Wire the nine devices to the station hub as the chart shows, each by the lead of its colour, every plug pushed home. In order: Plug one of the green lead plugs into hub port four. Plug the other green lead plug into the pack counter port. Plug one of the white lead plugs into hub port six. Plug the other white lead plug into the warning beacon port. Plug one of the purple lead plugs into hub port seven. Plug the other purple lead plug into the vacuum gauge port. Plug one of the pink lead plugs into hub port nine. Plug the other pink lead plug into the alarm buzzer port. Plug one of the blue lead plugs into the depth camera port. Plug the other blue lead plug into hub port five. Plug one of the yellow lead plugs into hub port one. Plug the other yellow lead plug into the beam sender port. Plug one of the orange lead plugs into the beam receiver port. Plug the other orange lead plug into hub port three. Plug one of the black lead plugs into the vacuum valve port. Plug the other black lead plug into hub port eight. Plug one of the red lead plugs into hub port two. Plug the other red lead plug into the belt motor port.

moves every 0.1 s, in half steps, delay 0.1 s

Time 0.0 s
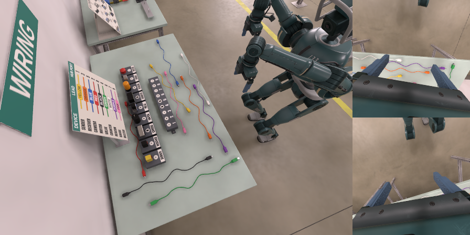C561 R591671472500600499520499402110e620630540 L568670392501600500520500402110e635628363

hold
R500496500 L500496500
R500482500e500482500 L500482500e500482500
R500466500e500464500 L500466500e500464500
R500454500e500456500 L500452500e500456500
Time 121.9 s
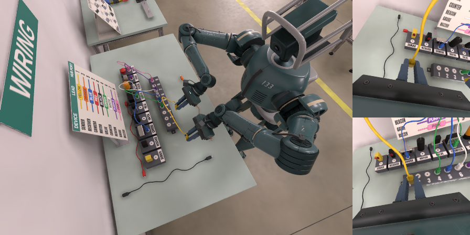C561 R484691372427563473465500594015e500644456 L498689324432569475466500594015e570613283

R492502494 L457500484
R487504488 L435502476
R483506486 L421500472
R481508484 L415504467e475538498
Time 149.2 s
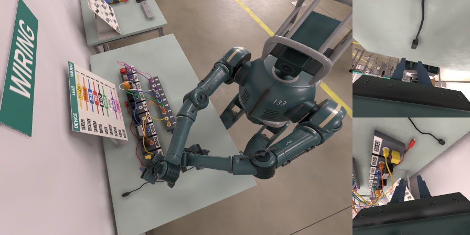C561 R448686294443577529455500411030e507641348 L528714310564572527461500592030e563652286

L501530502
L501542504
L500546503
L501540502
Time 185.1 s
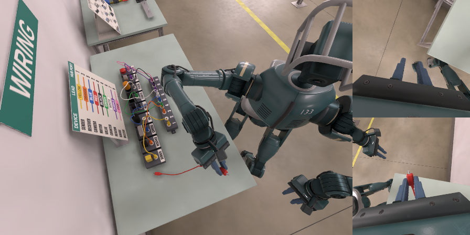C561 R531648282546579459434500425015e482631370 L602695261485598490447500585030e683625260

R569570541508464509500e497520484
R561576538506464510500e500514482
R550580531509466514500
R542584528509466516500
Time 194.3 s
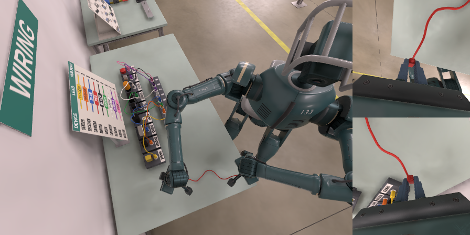C561 R471710281472595512462500408015e487644348 L568712288521597509458500591015e622631262

R535486494492532481500 L502486475491486518500
R535486494489532481500 L502486475489486517500
R535486494487532482500 L502486475490488519500
R535484494489532483500 L501488476490488519500
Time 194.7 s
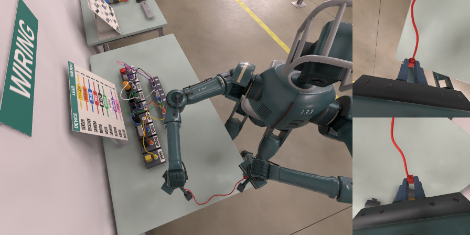C561 R479707280489599508440500420015e486644349 L569709282506600504449500586015e631626260

R535484494487532485500 L501488476489488517500
R535486494484532484500 L502486475489488517500
R535486494484532484500 L502486475489488517500
R535486494484532484500 L502486475487488516500
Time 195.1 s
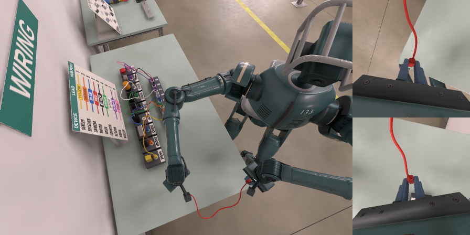C561 R487703278502600497421500439015e484644354 L569706276492599494441500580015e638622259

R536486493483532486500 L501486476487488516500
R537486495483532489500 L501486476486488517500
R537484495481530490500 L502488475486488517500
R536484493479530491500e492492533 L502488475487488516500
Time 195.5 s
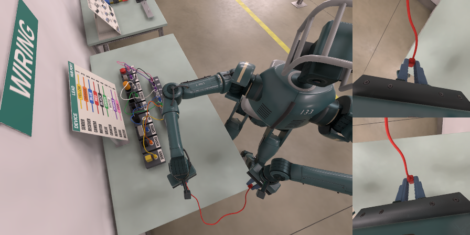C561 R495700277508598481409500460015e482645360 L569703271480596482433500575015e644618259

R535486494479532491500 L501486476486488514500e515480508
R535486494481532493500 L501486476484488516500
R535486494479532494500 L501486476484488516500
R537486495479532494500 L502488475483488514500
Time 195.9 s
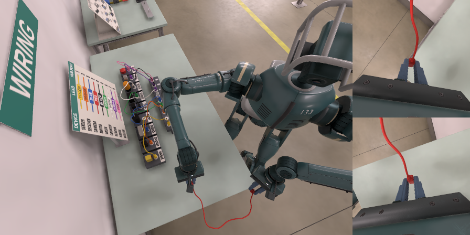C561 R502697276507594467402500480015e480643366 L569700266472592471428500569015e647615261

R537484495479532497500 L501488476483488514500
R535484494479532497500 L501488476483488514500
R535486494479532500500 L502486475485488513500
R537486495479532500500 L501486473485488513500
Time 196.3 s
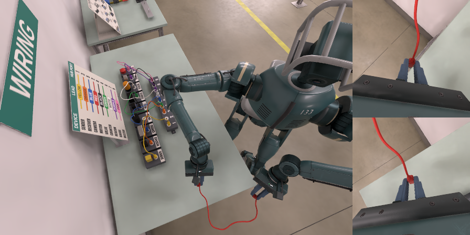C561 R510694274498587451400500504015e480643369 L570698261467584457422500562015e648614261

R537486495480532501500 L501488476482488513500e495494504
R536486493479532502500 L501488476482486513500e490494503
R536488493478532505500 L501486476482486513500
R535488494481532506500 L502488477483488511500
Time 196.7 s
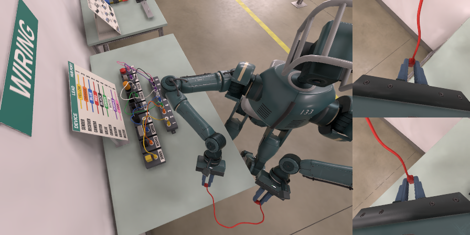C561 R518691273483578440404500528015e481642364 L570695255464574443416500554015e647613262

R535488494482530507500 L502490477482490510500
R530488495484526506500 L499490480485490507500
R523492496488520505500 L498492486490492506500
R510496497494510502500 L499496493494496505500
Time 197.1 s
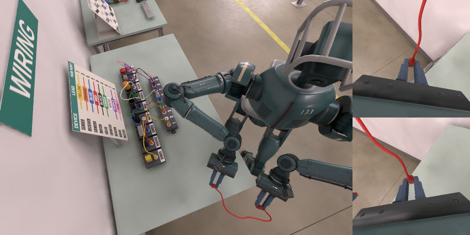C561 R524688272467570436411500546015e484642354 L570693251464565433412500548015e645614262

hold
R498500501 L500500500
R498500501500500500500
hold
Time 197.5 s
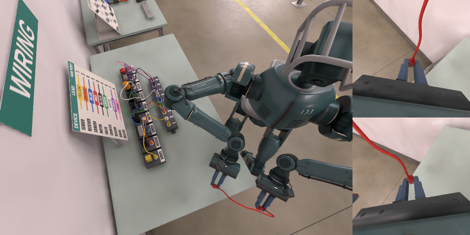C561 R524688272466569436412500547015e485642353 L570692251464564432412500547015e645614261

hold
hold
hold
B499498495
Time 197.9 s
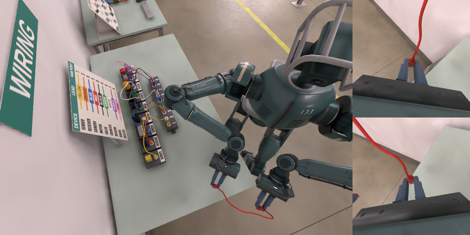C561 R524688272466569436412500547015e485642353 L570692251464564432412500547015e645614261

B497495484
B495491472
B493487461
B491484451
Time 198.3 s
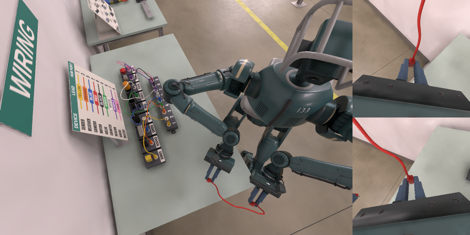C561 R515688282461569439416500554015e482642366 L559692258459564435416500554015e635614263

B490481441
R501500502 B488479433
B487477428
B486476426
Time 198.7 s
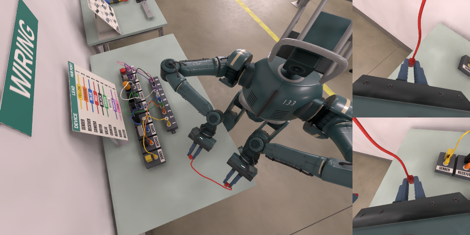C561 R493688316449569449430500571015e479642401 L530692283445564446430500571015e608614269

B486476424
B486476424
B486476426
B487478430
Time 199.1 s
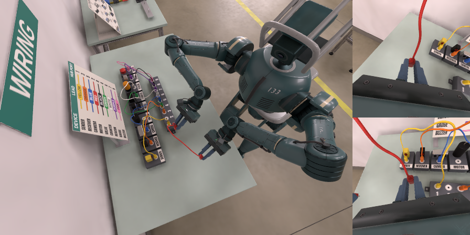C561 R480688351439569460445500584015e485642441 L510693310436564458446500584015e580614283

B488480437
B490482445
B492485454
B494489463
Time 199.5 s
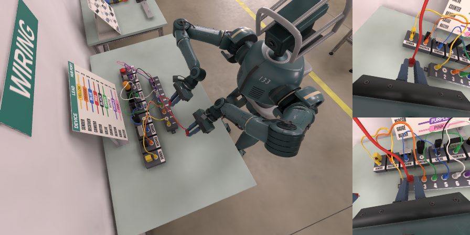C561 R475688382434569471461501592015e495642470 L497692337429564470461500592015e562614298

B496492475
B498496488
hold
hold
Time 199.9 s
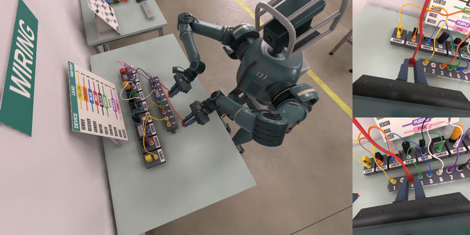C561 R474688390432569474465500594015e499642477 L494692344428564473465500594015e557614302

hold
hold
hold
hold
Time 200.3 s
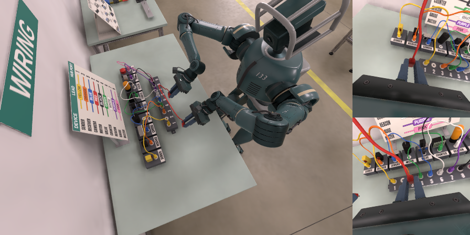C561 R474688390432569474465500594015e498642477 L494692344428564473465500594015e558614302

hold
R497500500
R479500491
R459500482
R437500475
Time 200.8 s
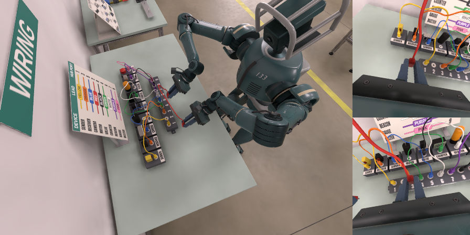C561 R470688388432569475465500594015e498642476 L494692344428564473465500594015e558614302

R423502468500500503500
R415506465e490506467 L497500500
R413512466e490504464 L495502497
R416524469498500501500e490514464 L488506495
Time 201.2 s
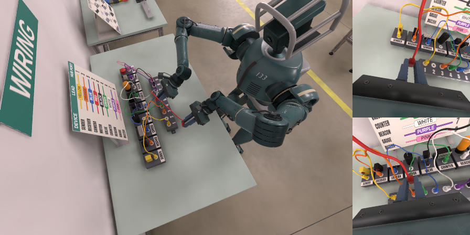C561 R452689381432569475465500594015e496643469 L494693344428564473465500594015e557614302

R422538469e491522461 L484508493
R430552473 L481510493
R438556476 L481512493
R453554482 L485512494
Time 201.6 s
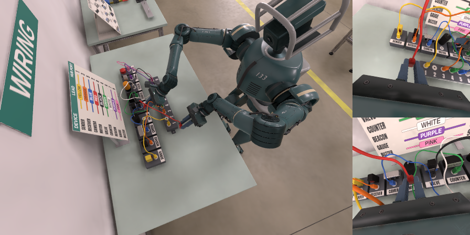C561 R435701375432569475466500594015e494650460 L490695342428564473465500594015e556617302

R468542487 L489510496
R484524493
hold
hold
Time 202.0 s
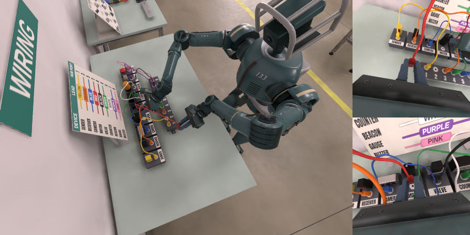C561 R432705374431568475466500594015e494653457 L488696342428564474465500594015e556618302

hold
hold
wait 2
L500500497
hold
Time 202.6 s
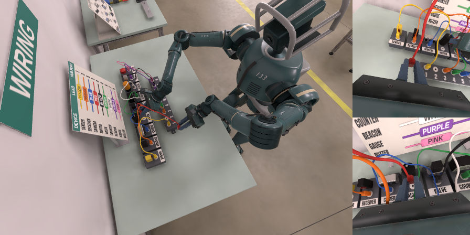C561 R432705374431568475466500594015e494653457 L489696342428564473465500594015e556618302

hold
hold
R502512499
R502526496
R503536495502500499500
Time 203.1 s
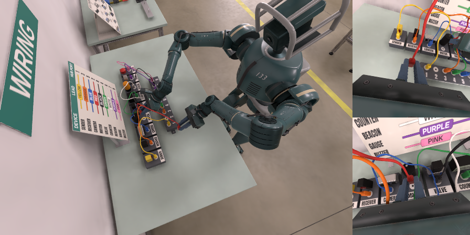C561 R432707374431568475466500594015e494655456 L489696341428564473465500594015e556618302

R503536495
R503532497502500499500
R500524500
R500518500
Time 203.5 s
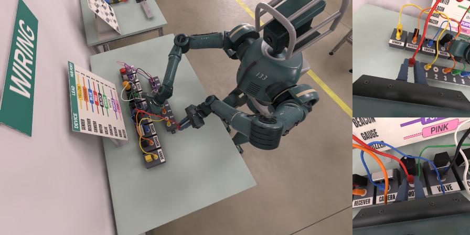C561 R432714373432569476466499594015e494658454 L489696341428564473465500594015e556618302

R500518500e499502493
R498520501
R500526500
R498530501
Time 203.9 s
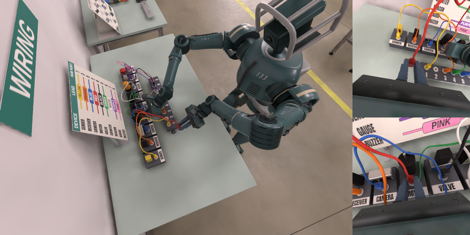C561 R433717373431568475466500594015e494659454 L489696342428564473465500594015e556618302

R498532501
L497502500
hold
hold
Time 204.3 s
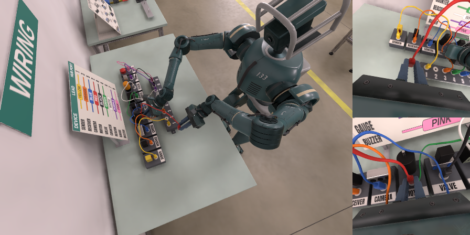C561 R433718373431568475466500594015e494660454 L489696342428564473465500594015e556618302

hold
hold
hold
hold
